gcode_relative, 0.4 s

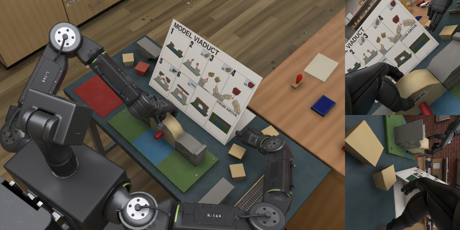R 577 -314 57, 62 10 -78, -15 99 0, 71, tips 13 -3 105, 20 81 105, 5 81 105, -8 34 55, -18 33 50. L 451 -32 110, 1 4 -100, -98 20 0, 40, tips 13 -12 105, 20 -66 105, 5 -65 105, -9 -36 47, -18 -35 43. Base. Camera -135 -459 1177, 47 32 -82, 55 -83 -1

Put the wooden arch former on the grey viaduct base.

T1 G91 G1 X-56.8 Y-12.3 Z15.2 A0.0 B0.0 C-2.1 S70.9
T2 G91 G1 X-0.4 Y-0.1 Z0.0 A0.0 B0.0 C0.0 S44.4
T2 M100 (thumb) -1.0 23.6 5.0
T2 M100 (index) 1.1 -12.8 1.9
T2 M100 (middle) -0.2 -13.1 3.5
